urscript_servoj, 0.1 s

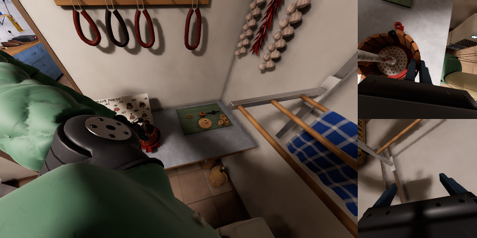R joints 58 143 -24 131 -66 68 -121, 331 -595 1639, 59 -32 -74, 67 71 23, 110. L joints 46 116 -106 138 -145 10 23, 268 536 965, 44 -26 -86, -50 -86 0, 11. Torso joints 858. Base. Head 46 46. Camera 104 60 1619, 49 50 -72, 72 -70 0
servoj([1.0091, 2.4978, -0.4193, 2.2851, -1.1584, 1.1929, -2.1057]) # right
rq_move(0) # right
servoj([0.7999, 2.0233, -1.8558, 2.4009, -2.5272, 0.1763, 0.3972]) # left
rq_move(230) # left
set_torso([0.858])
set_base([0.000, 0.000, 0.0000])
set_head([0.7977, 0.8005])

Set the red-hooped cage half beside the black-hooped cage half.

servoj([0.7988, 2.0294, -1.8587, 2.3994, -2.5150, 0.1714, 0.3808]) # left
rq_move(255) # left
set_base([0.000, 0.000, 0.0004])
